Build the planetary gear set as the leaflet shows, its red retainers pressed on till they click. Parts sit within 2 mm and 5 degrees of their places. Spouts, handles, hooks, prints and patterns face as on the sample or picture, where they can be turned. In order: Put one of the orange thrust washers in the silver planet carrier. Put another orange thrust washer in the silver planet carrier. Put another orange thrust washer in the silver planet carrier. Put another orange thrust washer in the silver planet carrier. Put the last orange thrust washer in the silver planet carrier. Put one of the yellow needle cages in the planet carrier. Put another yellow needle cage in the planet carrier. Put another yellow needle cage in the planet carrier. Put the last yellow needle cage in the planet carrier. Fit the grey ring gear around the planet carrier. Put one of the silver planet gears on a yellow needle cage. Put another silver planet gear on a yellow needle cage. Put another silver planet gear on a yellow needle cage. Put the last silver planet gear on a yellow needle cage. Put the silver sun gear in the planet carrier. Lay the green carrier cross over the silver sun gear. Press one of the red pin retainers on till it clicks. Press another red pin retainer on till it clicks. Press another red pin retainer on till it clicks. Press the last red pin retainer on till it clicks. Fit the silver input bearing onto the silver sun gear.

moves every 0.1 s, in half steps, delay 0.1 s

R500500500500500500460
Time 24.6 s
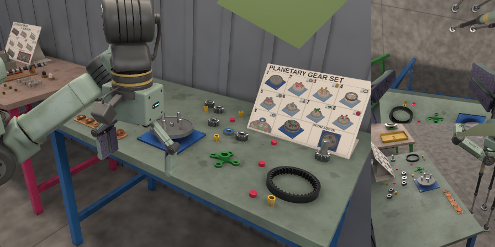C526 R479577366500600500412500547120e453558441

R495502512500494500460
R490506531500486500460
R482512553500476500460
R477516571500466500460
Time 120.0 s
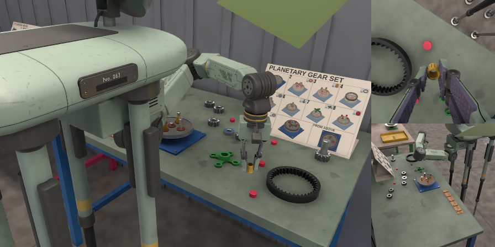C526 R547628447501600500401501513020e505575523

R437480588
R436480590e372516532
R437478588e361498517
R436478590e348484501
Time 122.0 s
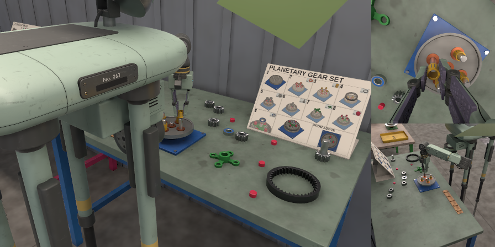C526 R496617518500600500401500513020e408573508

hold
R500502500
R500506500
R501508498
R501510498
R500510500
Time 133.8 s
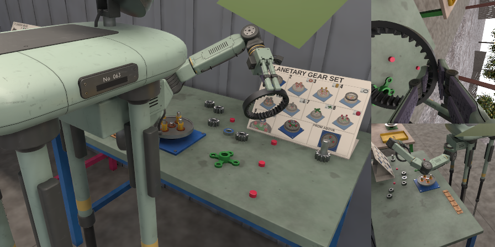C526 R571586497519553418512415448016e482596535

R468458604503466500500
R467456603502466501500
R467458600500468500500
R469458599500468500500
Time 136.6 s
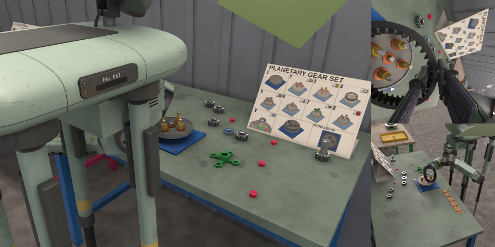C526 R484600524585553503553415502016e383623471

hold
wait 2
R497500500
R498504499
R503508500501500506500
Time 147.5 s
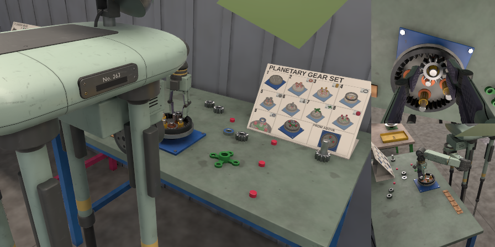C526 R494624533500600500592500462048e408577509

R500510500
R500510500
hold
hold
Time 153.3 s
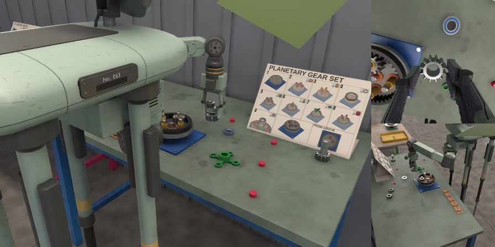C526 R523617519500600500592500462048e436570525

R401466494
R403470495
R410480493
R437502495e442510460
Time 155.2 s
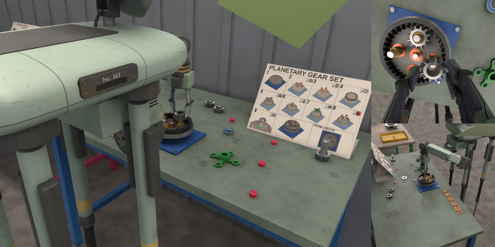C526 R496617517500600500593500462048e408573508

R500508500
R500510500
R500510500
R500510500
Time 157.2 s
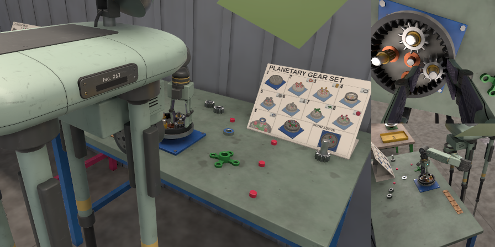C526 R496627517500600500593500462048e407578508

R500500500500500500510
R500500500500500500508
hold
hold
hold
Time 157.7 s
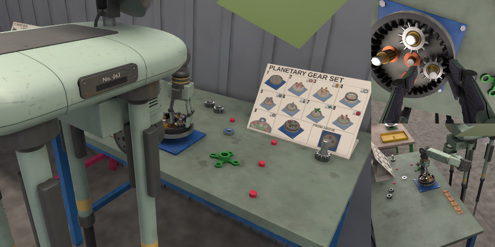C526 R496627517500600500593500462056e407578509

hold
R500480500
R503460503500502500504
R513448521
R525450542500504500500
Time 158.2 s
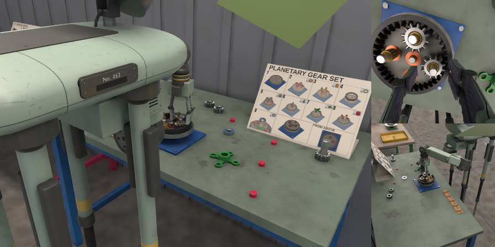C526 R496623518500600500592500462056e407576508

R540470564500506500500
R550492581500506500500
R557508588500506500500
R557516591
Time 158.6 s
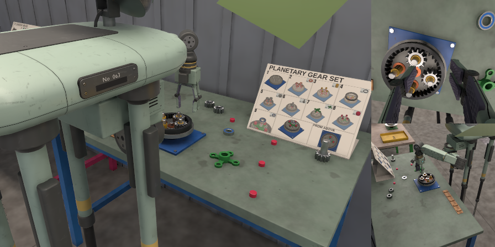C526 R504616530500600499591500459060e416572514

R554518589503506500500
R555518590503506500500
R557520588503506500500
R557520588503506500500e572522536
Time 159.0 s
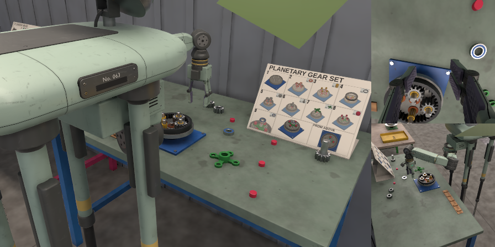C526 R515619549500600499589500455060e431574524

R554520589503506500500
R555520590501506498500
R557520588501506498500
R555522587503506500500
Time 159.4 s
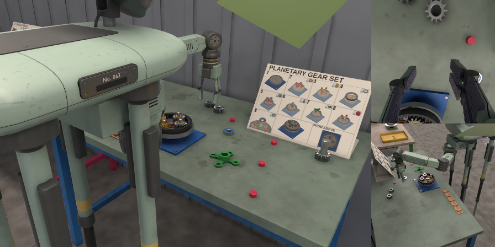C526 R527623568500600498587500451060e447578531

R552528582503506500500
R544534573504506498500
R532540552
R517538530503502500500
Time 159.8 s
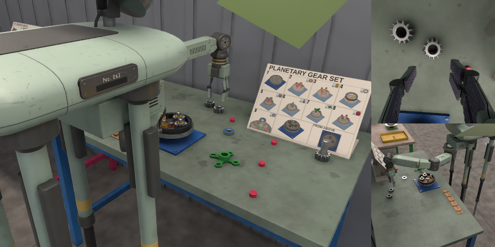C526 R538628585500600499585499447060e465582534

R507528514
hold
R500504500
hold
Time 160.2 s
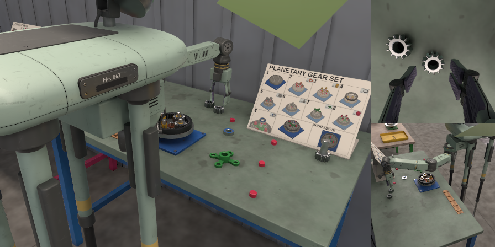C526 R540634589500600499585500447060e469585535

hold
hold
R502508501500510500500
R502518501500520500500
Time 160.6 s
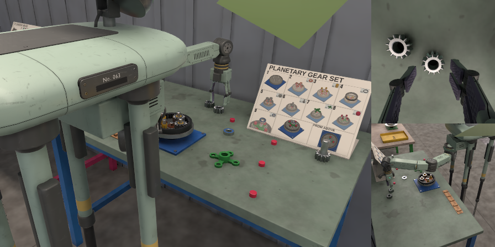C526 R540634588500600500585500447060e469585535

R500524500500524500500
R499526502500522500500
R500522500
R501518498500504500500
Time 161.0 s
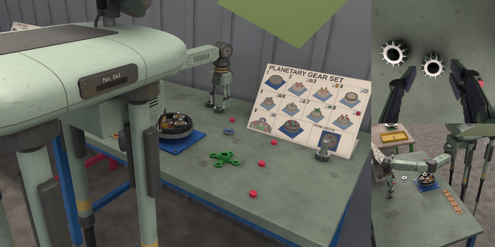C526 R540638589500600500575500434060e468587535

R500510500
hold
hold
R500500500500500500476
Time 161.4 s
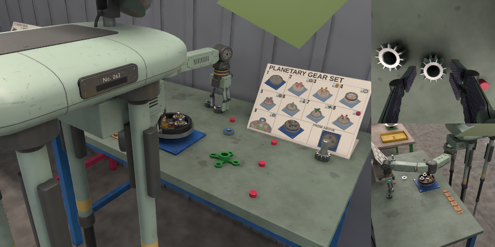C526 R540641589500600500574500433060e468588535

hold
hold
hold
hold
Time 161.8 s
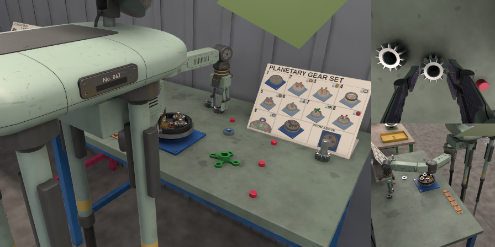C526 R540641589500600500574500433049e468588535

hold
hold
hold
R498482499
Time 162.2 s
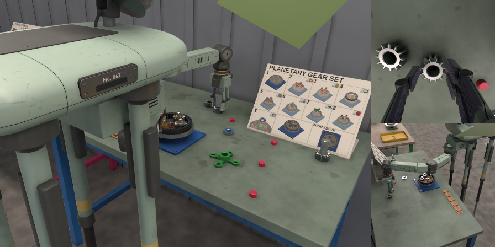C526 R540641589500600500574500433048e468588535

R495462493
R478444479500502500500
R459438461500506500500
R439444445500506500500
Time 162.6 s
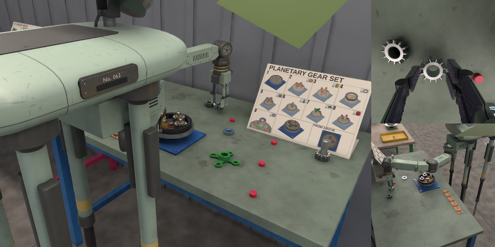C526 R539634587500600500574500432048e466585535

R431456435500506500500
R426464433
R427468432497506500500
R425470430497506500500
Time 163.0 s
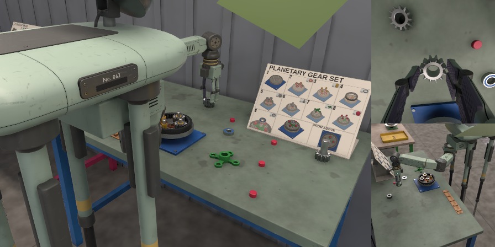C526 R525624574500600501571501430048e447579531

R424470429497506500500
R425470430497506500500e420494462
R424470429499506502500e421498460
R425472430499506502500e423496455
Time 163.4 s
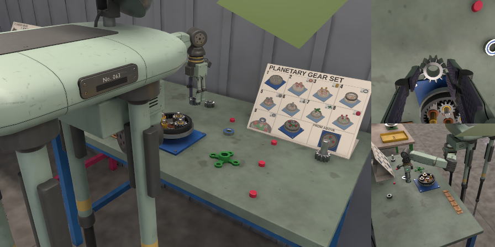C526 R509618559500600501568500426048e428577523

R424470429497506500500
R425472430497506500500e427476434
R425474430499506502500e428468424
R427480432499504502500e432482425
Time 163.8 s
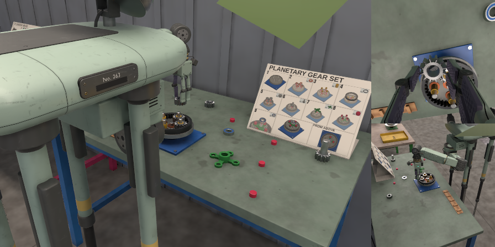C526 R493612545500600501564500423048e412574512

R435490438497504500500
R452508455497504500500
R472522474
R489522491
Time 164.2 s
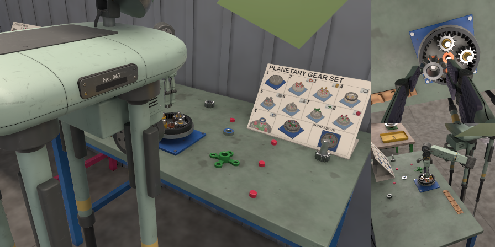C526 R480611532500600501562500421048e399574498

R496514499
R500506500
hold
R500500500
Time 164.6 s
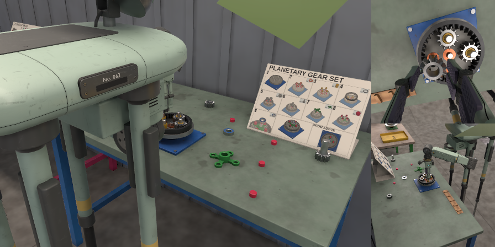C526 R478614531500600500562500421048e398576497

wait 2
R500500500
R500504500500502500500
R500506500
R500508500
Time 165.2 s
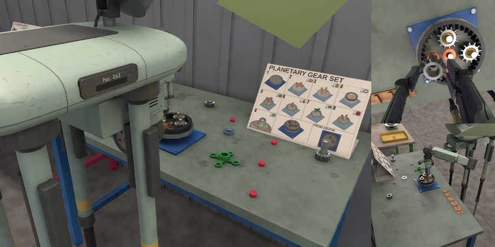C526 R478615531500600500561500421048e398576497

R500510500
R500510500
R500508500
R500508500
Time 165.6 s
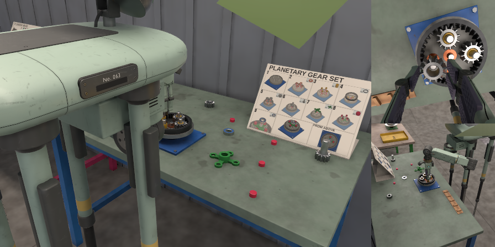C526 R478617531500600500561500421048e397577498

R500510500
R500510500
R500510500
R500510500
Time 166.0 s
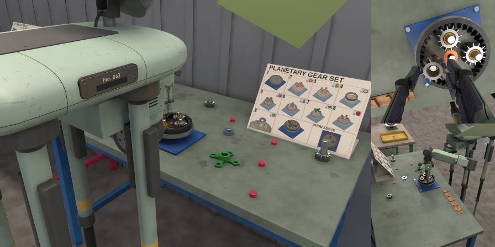C526 R478619531500600500561500421048e397578498

R500510500
R500508500
R500508500
R500510500
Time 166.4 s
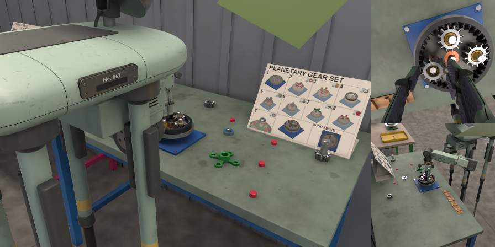C526 R478622531500600500561500421048e397580498

R500510500
R500510500
R500510500
R500510500
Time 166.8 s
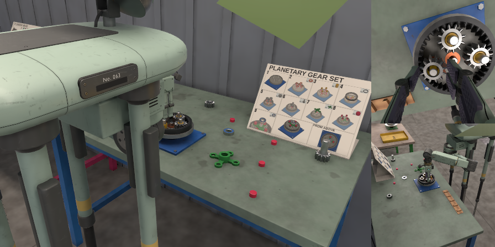C526 R478624531500600500561500421048e396581498

R500508500
R498508499
R498506499
R500504500
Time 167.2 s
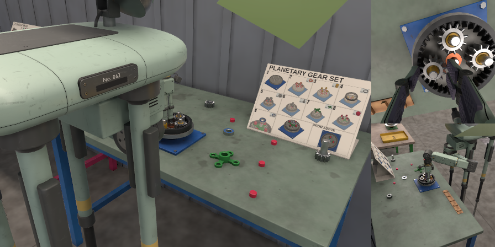C526 R478626531500600500561500421048e396582498

hold
hold
R500500500500500500510
R500500500500500500508
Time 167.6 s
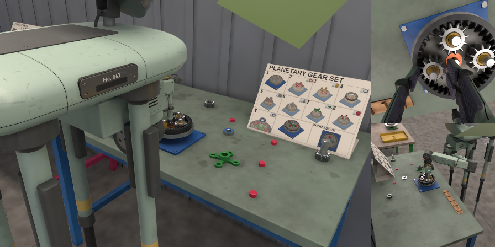C526 R478627531500600500561500421048e396582498

hold
hold
hold
hold
R500478500
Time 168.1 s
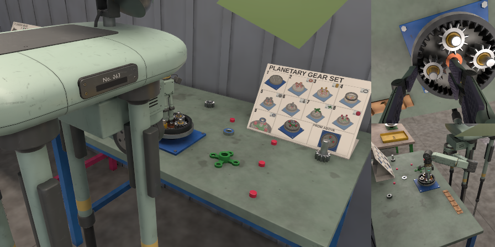C526 R478627531500600500561500421056e396582498

R503458503500500500504
R518446522
R534450547
R549470572
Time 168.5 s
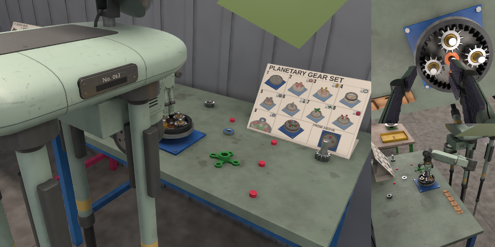C526 R480620533500600500561500421060e398578499

R559494585
R562510591
R564516589
R562520591
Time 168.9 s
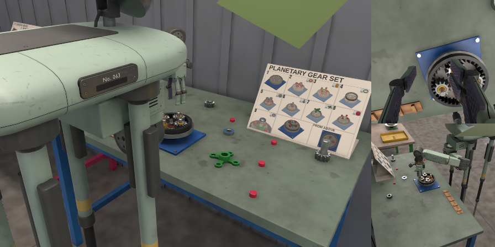C526 R491616550500600499561500421060e412575512

R562520591
R566520593
R564518592
R564518592
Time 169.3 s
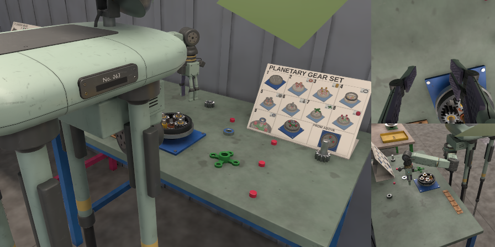C526 R505620569499600499561499421060e429576524

R562520591
R562522591
R564524592
R562528588
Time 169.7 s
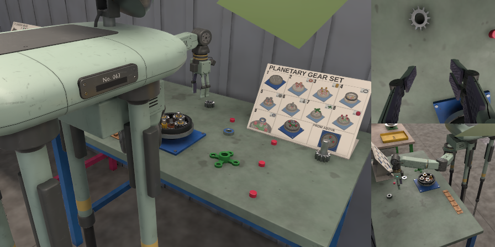C526 R518624588500600499561499421060e450579532

R556534580
R536540556
R520540532
R507528516
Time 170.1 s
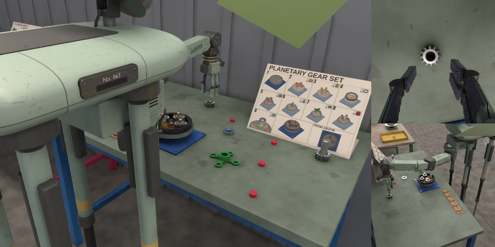C526 R529630603500600499561499421060e474584534

R503512505
R500504500
hold
hold
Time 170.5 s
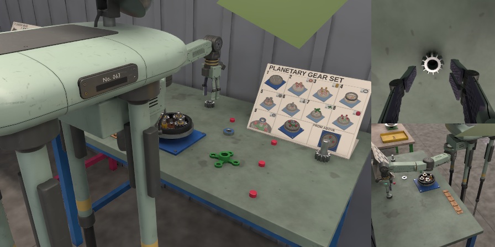C526 R530634605500600500561500421060e476586534

hold
R502510501500512500500
R502518501500522500500
R502524501500526500500
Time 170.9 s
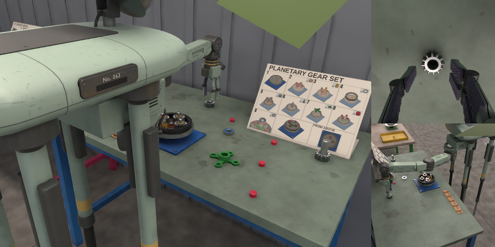C526 R530634605500600500558500419060e476586534

R500524503500524500500
R499522502500514500500
R500518500
R500512500
